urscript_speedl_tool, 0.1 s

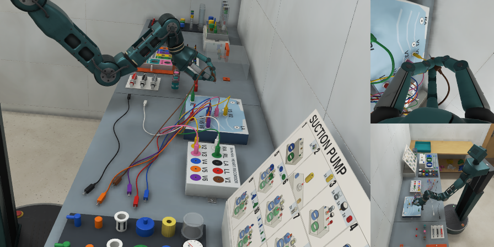R 139 540 1357, 85 52 -10, 46 -81 -35, 2, tips 0 -3 150, 11 6 151, -11 7 151. Base. Camera 705, 4 48 88, 100 -9 0

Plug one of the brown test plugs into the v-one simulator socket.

speedl(in_tool([-0.013, -0.003, 0.061, -0.04, -0.08, -0.69]), a=5)
rq_move(243)
set_thumb([0.000, -0.012, 0.004])
set_index([0.000, 0.000, 0.000])
set_middle([0.010, 0.000, -0.005])
set_base([0.000, 0.000, 0.00])
